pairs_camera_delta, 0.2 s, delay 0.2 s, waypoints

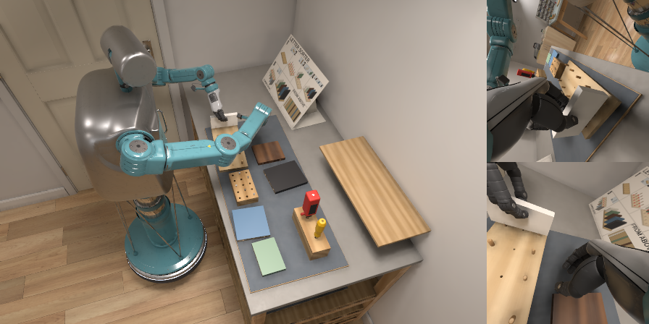R 41 -127 1590, -23 73 64, 23 -60 77, 30, tips 15 25 125, 21 69 125, 4 69 126. L -96 -214 1620, 37 53 76, -18 -76 62, 10, tips 14 -34 124, 20 -59 126, 4 -59 125. Base. Camera 1219, 0 -63 -78

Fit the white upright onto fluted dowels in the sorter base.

R: position x=-24 y=-26 z=-3 rotation rx=+2.8 ry=+0.4 rz=-3.9 grip=-1 thumb thumb_x=+0 thumb_y=+0 thumb_z=+0 index index_x=+0 index_y=+0 index_z=+0 middle middle_x=+0 middle_y=+0 middle_z=+0 | L: position x=+0 y=+0 z=+0 rotation rx=+0.1 ry=-0.3 rz=+0.3 grip=+1 thumb thumb_x=+0 thumb_y=+1 thumb_z=+0 index index_x=+0 index_y=-1 index_z=+0 middle middle_x=+0 middle_y=-1 middle_z=+0 | base forward=+0 left=-1 turn_left=+0.0
